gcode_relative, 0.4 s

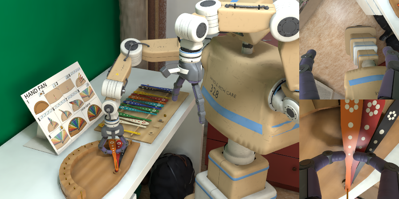R 450 -266 753, 0 0 -100, -96 27 0, 12, tips 0 -14 130, 0 14 130. L 373 168 1168, 0 0 -100, 0 -100 0, 126, tips 0 75 146, 0 -74 147. Base. Camera 887 960 1678, -39 -80 -46, -90 44 0

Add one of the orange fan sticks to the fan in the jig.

T1 G91 G1 X0.0 Y0.0 Z0.0 A0.0 B0.0 C0.0 S17.6
T1 M100 (thumb) 0.0 -5.7 1.6
T1 M100 (index) 0.0 6.6 2.3
